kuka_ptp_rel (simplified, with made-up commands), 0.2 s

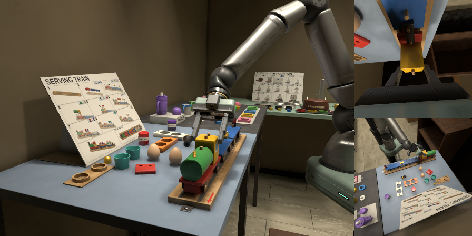R joints 35 19 30 119 64 41 -117, 546 83 123, 39 67 -63, -86 51 0, 60. Torso joints 394. Camera 742 759 318, -16 -97 -20, -99 16 1

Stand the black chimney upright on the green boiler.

PTP_REL {A1 0.87, A2 -3.65, A3 -1.49, A4 -3.00, A5 -4.59, A6 5.52, A7 5.95}
GRIP(51.8)
